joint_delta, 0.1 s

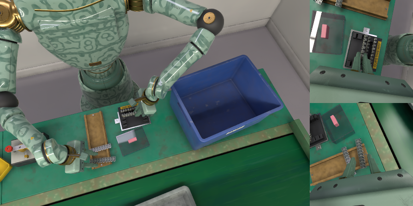R joints 69 23 -54 74 -133 92 -71, 611 -78 54, 8 50 -87, 99 -16 0, 35. L joints 112 45 -126 114 -90 43 -44, 455 136 47, 0 -44 -90, -100 -1 1, 7. Torso joints 238. Base. Camera 831 98 930, -41 13 -90, 27 96 2

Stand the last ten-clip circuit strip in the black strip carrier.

R492493498491499488499500 L481489507484506488496493 B500500500
